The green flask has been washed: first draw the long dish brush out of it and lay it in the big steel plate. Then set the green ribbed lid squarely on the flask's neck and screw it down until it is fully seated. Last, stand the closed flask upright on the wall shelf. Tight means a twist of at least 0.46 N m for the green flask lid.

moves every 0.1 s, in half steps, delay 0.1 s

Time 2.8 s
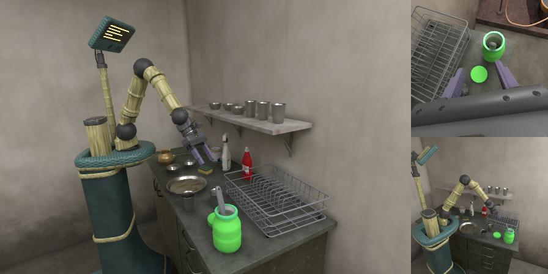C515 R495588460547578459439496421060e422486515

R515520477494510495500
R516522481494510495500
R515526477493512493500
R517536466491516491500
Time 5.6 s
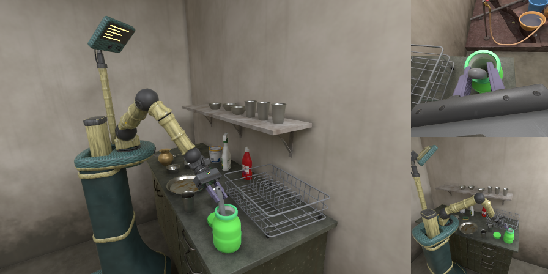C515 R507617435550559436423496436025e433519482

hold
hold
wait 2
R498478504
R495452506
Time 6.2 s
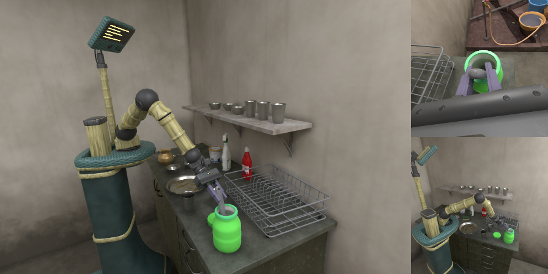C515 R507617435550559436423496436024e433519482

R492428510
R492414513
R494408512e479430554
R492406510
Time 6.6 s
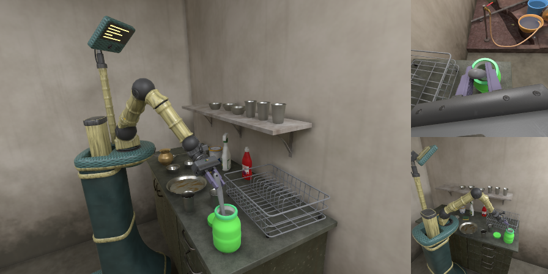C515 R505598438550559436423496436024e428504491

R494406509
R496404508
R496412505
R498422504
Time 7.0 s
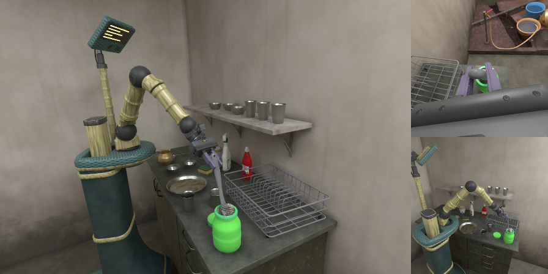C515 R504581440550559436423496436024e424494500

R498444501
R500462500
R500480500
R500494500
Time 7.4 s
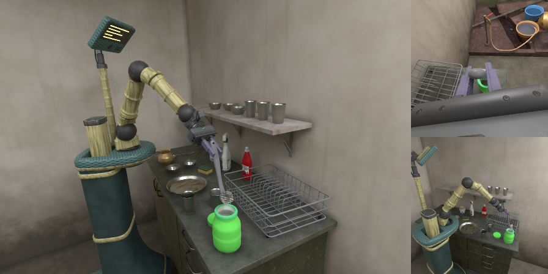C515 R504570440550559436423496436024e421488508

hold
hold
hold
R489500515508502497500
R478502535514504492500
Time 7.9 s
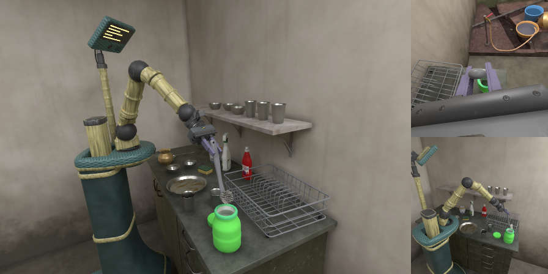C515 R504570440550559437423497436024e421488509

R465502554524508488500
R458504566530510486500
R455506571534512486500
R456510570535512487500
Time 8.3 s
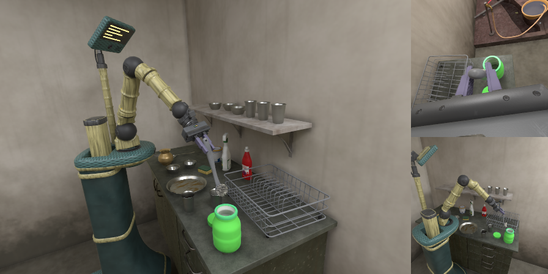C515 R496570452552566445420515443024e414483512

R458514566534512489500
R460518565535512490500
R459520563536512492500
R461522562536512492500
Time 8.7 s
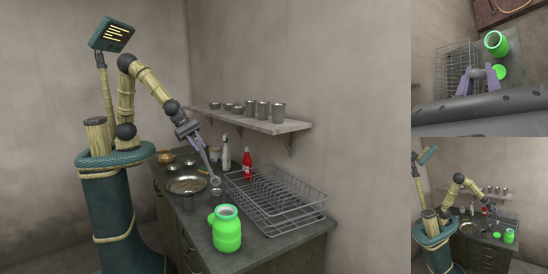C515 R488574467553574458417536457024e406478517

R462526561536512492500
R464528557537512493500
R464530557538512495500e472498481
R466532556537510496500e469504466
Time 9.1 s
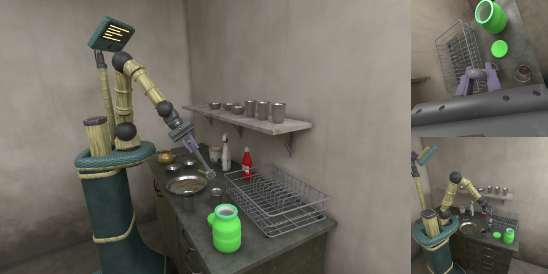C515 R480579480555580474416549476024e400476518

R466536553537510496500e470508460
R470538551538510498500e474514457
R471540550539510500500e479518449
R471542550537510501500e480524441
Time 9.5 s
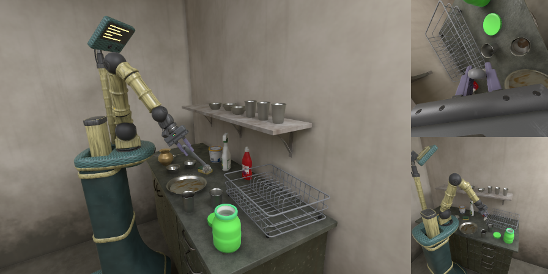C515 R473587491555583492416555498024e393477511

R472544547537510501500e485528440
R472548544538510502500e498530445
R477550543537508503500e513528456
R476552546538508505500e525528463
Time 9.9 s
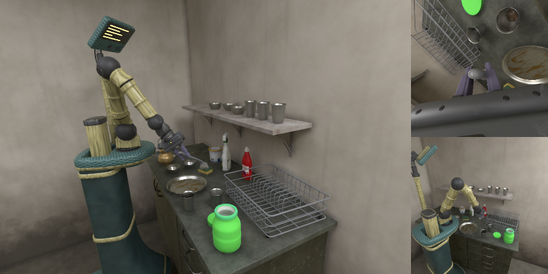C515 R467597501554583511417552519024e390483498

R477550543538508505500e528532460
R474550543536508506500
R473554541537508508500
R473554541537506508500
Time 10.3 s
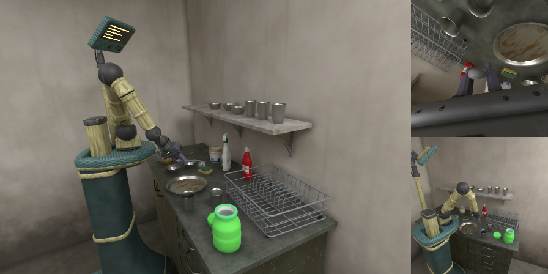C515 R462608510552580531417541537024e395490489

R471560545537506508500
R470568548535506512500
R467576550534506513500
R465584551531504513500
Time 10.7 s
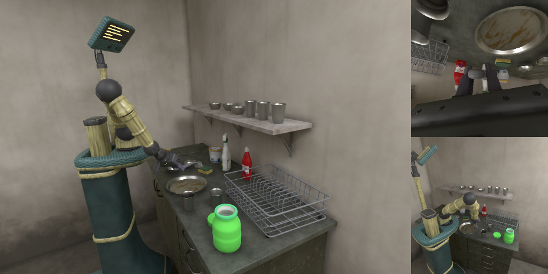C515 R455624522548571551416520551024e399513468

R465590547525502512500
R466594541518502512500
R468592537512502511500
R471584532509500509500
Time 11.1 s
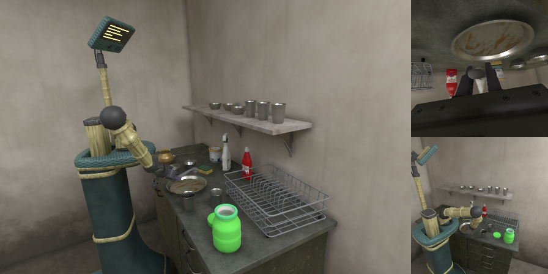C515 R448642530544566560416506555024e403533459

R478570525506498505500
R486554515505500504500
R493538507
R497528502
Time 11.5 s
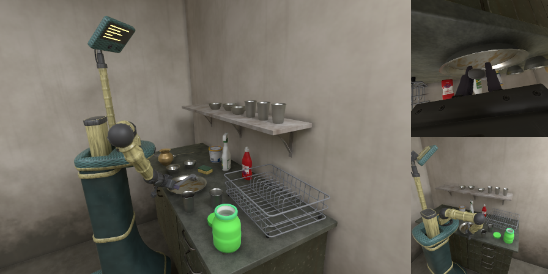C515 R444656535541565564416500554024e409551456

R498516501
hold
R499502496
hold
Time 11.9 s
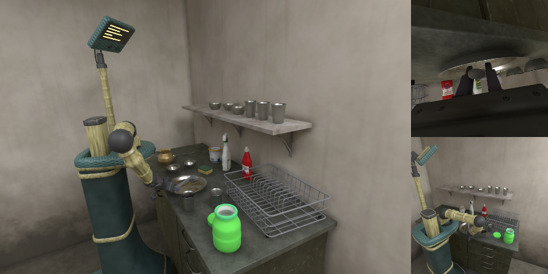C515 R444658535542563565416500555024e409556455

hold
R500508497503500500500
R502514496508500497520e458540486
R502512496e468530489
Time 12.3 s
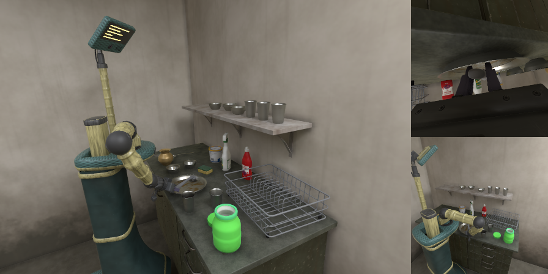C515 R444659535543561566416500554024e407558454

hold
hold
R500498497
R505478494
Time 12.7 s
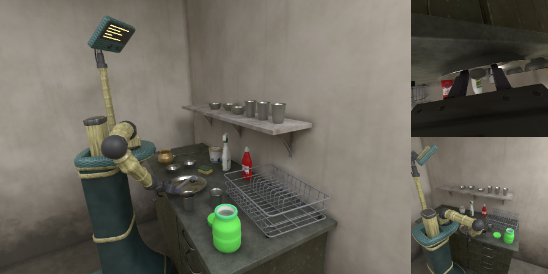C515 R444660535543560567416499555044e402562453

R511452488
R518426477496498498500
R526412467492498496540
R533412457484496492540
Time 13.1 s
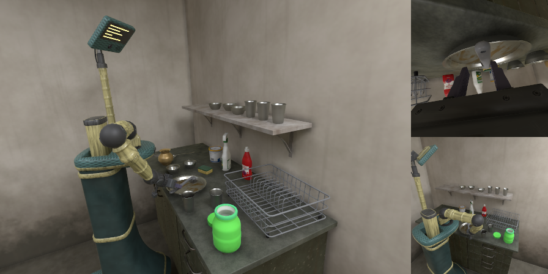C515 R447649531543562566416501554044e402550454

R536422447478492489540
R537440445472490488540
R537454445468488486540
R535464446468488486540
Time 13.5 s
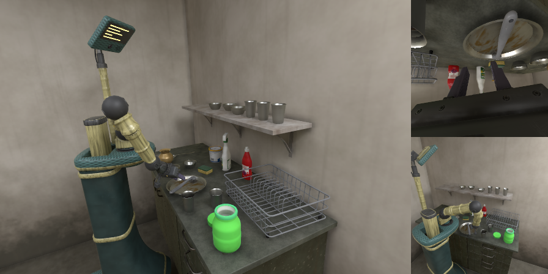C515 R456632519545570555413520545065e405520466

R534466444466486487540
R534468444466486487526
R534468447468486489500
R532470445466486490500
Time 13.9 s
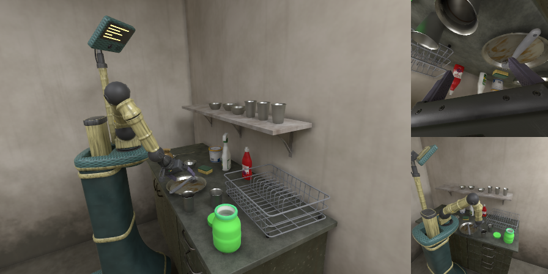C515 R462626508547577543412536531110e406510472

R534472444467486491500e497466531
R534474444467486491500e500472527
R534476444467486491500
R536478443465486493500
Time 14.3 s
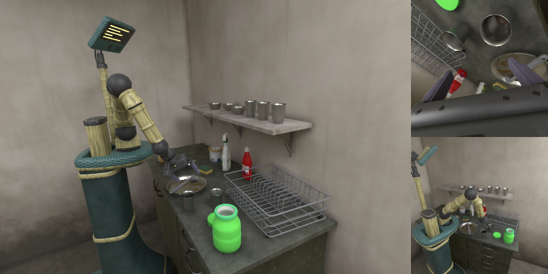C515 R470620496548583528412547511110e406502480

R536482443467486494500
R533484443468484496500
R535486441465484495500
R535488441465484495500
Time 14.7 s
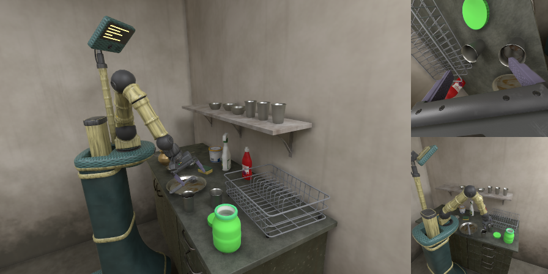C515 R477616484549586513414550488110e409499485

R535490441466486497500
R536492440467484499500
R536494440466484500500
R536496440466484500500
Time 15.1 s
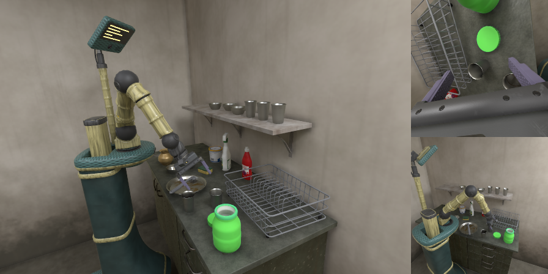C515 R485614471550587497418546466110e413499486

R535498439465486503500
R535500439465486503500
R539500441465484503500
R537502437466484504500
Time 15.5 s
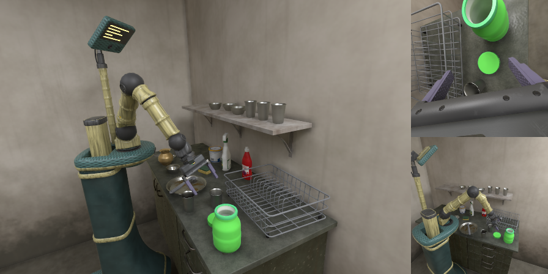C515 R493614458549585480422533446110e418502486

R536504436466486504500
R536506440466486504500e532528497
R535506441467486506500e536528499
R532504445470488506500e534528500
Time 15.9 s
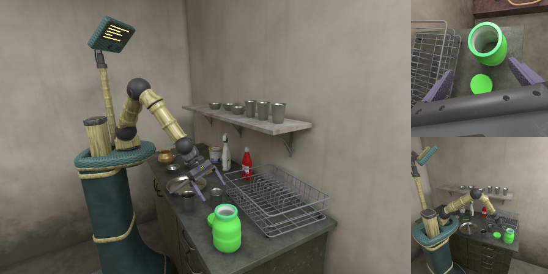C515 R500615445549580466429514431110e425508485

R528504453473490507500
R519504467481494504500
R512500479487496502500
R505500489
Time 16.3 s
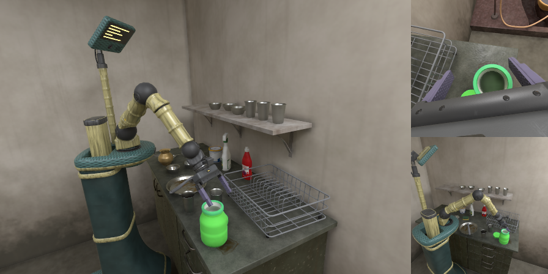C515 R506616435549575455433498425110e432513485

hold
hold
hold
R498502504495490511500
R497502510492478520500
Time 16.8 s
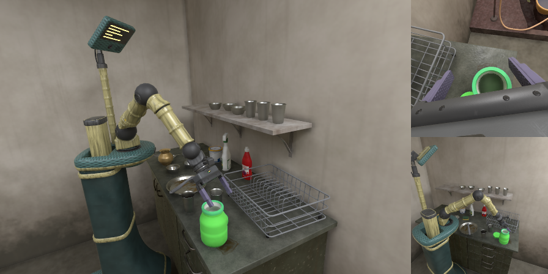C515 R506616435548575455434497425110e434513487

R501502519491464529500
R496502522488456535500
R496500522488452538500
R496500522489450540500
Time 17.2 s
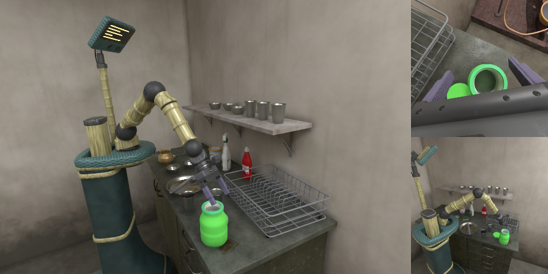C515 R506617438543581460455481413110e441512496

R496502522490448539500
R495502521494446536500
R493502522494446533500
R493502522496444532500
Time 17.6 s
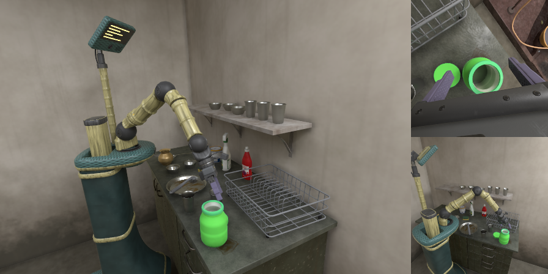C515 R506617443533589469499468405110e449513507

R496502525499444530500e502506496
R493502522501444529500e500508490
R493504522501442526500
R498510526503442525500
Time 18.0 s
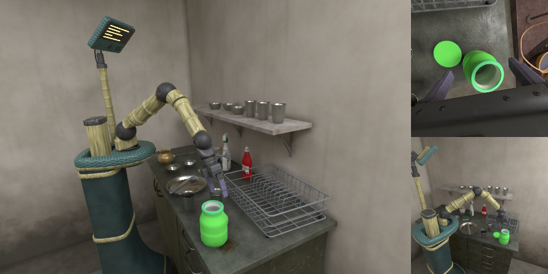C515 R504617448522595479545471415110e450514507

R497516527505442524500
R495522528506442523500
R495534531508440521500
R495548535509440520500
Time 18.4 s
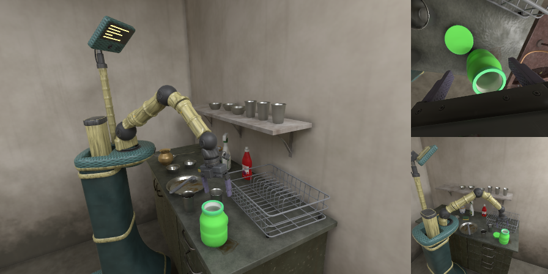C515 R504621454511599490581485443110e451518505

R497570541510450515500
R497590541510462510500
R497592534505478507500
R500580524501492502500
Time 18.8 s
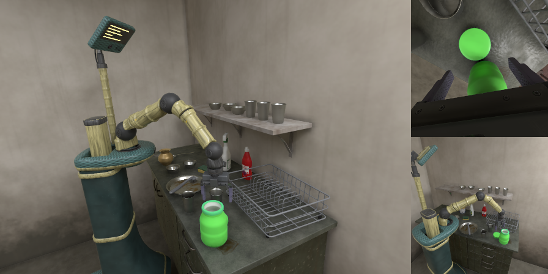C515 R503635462501600499597499477110e455528501

R501560519
R499540513
R499520506
hold
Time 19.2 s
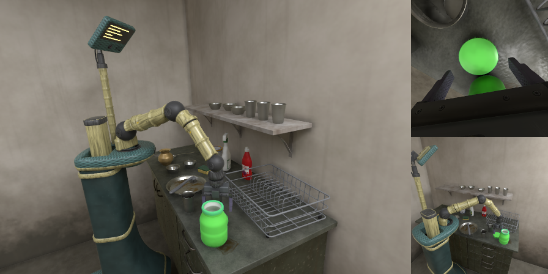C515 R503649466500600499598500481110e459536501

hold
hold
hold
R500518500
R500538500
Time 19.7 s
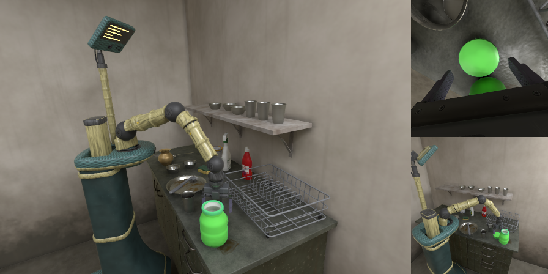C515 R503650466500600499598500481110e459537501

R498550501
R498550501
R498542501
R499532498
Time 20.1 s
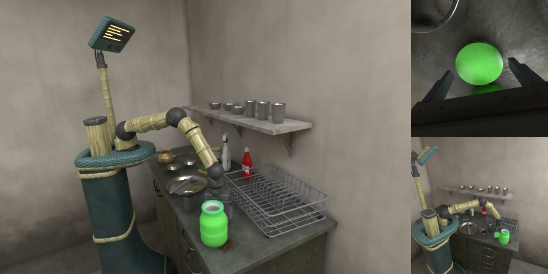C515 R503659466500600500598500481110e461544500

R499518498
hold
hold
R500498500502500499460
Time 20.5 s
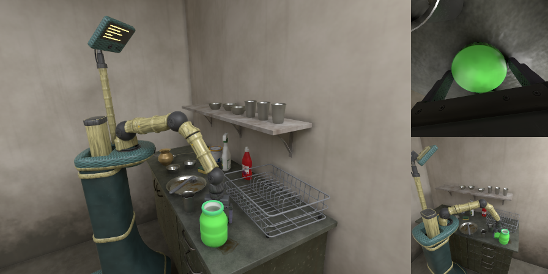C515 R503664466500600499598500481110e461548499

R500498500502498499460
R500498500500500500460
R500498500500500500490
R500500500500500500490
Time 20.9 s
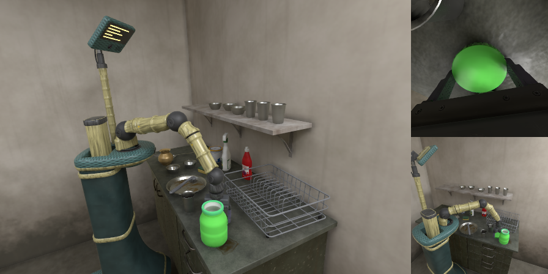C515 R503664466500600500598500481096e461548499

R500500500500500500490
hold
hold
hold
hold
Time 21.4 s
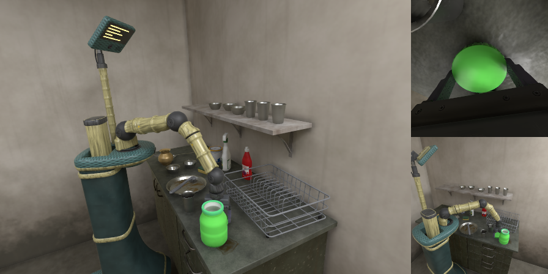C515 R503664466500600500598500481095e461548499

hold
R499474506
R501448509500498500500
R503422515500482500500
R502410516500462500500
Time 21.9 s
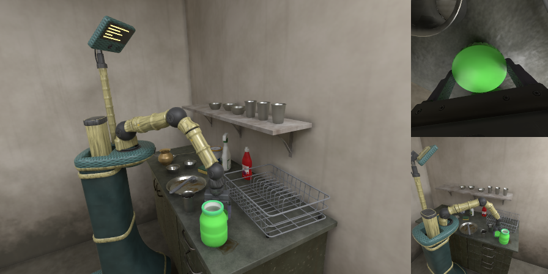C515 R503657467501600500599499483095e461543500

R502416510500442500500e473436497
R500434507501426502500e472454488
R498448501500420500500e474466484
R500454500500420500500e474470484
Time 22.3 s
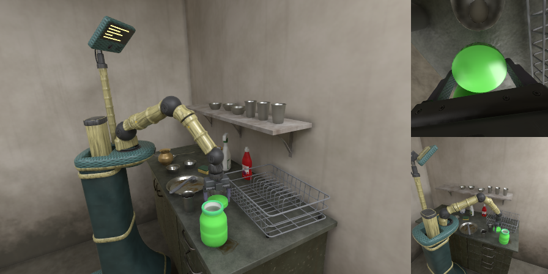C515 R503640469500600500596500529095e455530500

R504458502500418500500
R502458503500418500500
R501458502500418500500
R499458498502418499500
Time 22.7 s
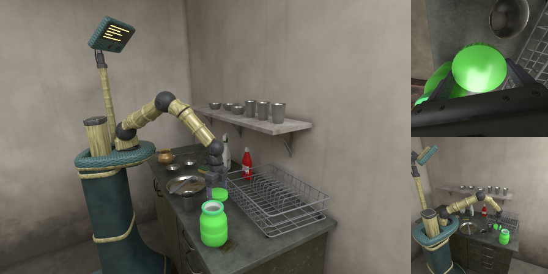C515 R504630470500600500555500583095e449523496

R499462496502420499500
R497464492500420500500
R496468491500418500500
R495470486500418500500
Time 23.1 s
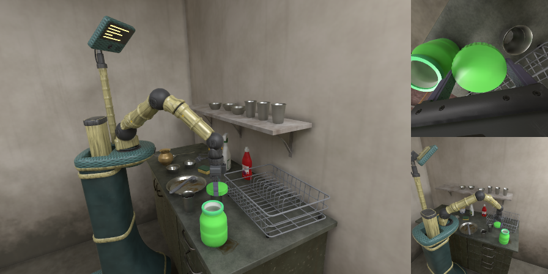C515 R503623469500600500505500600095e445520493

R496472483500418500500
R495474482502418499500
R493478480502418499500
R493482476499420498500
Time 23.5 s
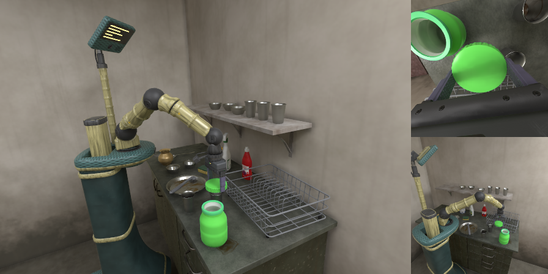C515 R502618465500600500447499585095e440519488

R492486474499420498500e475512468
R489488474500418500500
R487490468500418500500
R491492463502420499500
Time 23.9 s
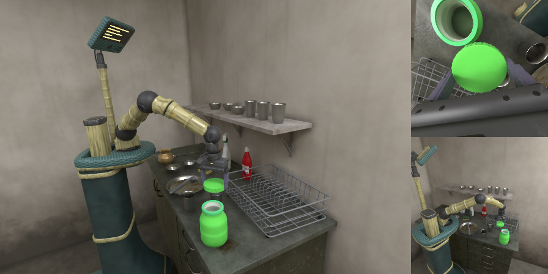C515 R500615460499600500408499539095e434521482

R490498461502420499500
R487498458499418498500
R487498460499418498500
R488500462500418500500
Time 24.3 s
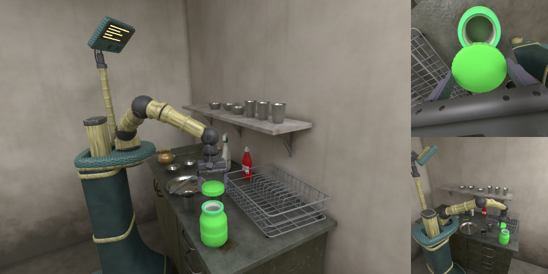C515 R498614451500600500402500479095e430526475

R488502459500418500500
R488502459499420498500
R487510465499428498500e484532474
R492518474500440500500
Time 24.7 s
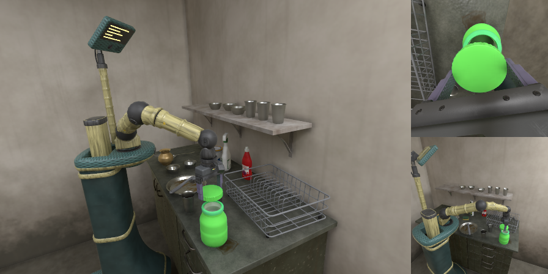C515 R495615442500600500435500424095e426533469

R496526483500462500500
R499528491500482500500
R499518498500494500500
R494504499
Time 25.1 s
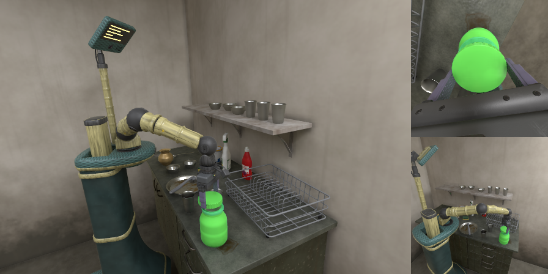C515 R495620439499600500451500413095e426538467

R497498500
R502500503
R505502504499498498500
R505502504495498493500
